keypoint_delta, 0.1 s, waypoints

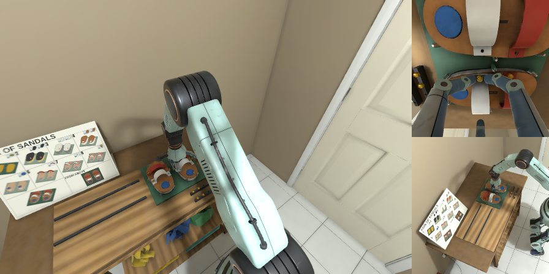R -135 673 551, 1 100 0, -7 0 100, 76, tips 0 -18 146, 16 8 147, -88 51 135. Base. Camera 737, 0 65 76, 100 0 0

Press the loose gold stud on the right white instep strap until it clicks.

R501499500498500495498500504t500497501i503502500m500500500 B500500500
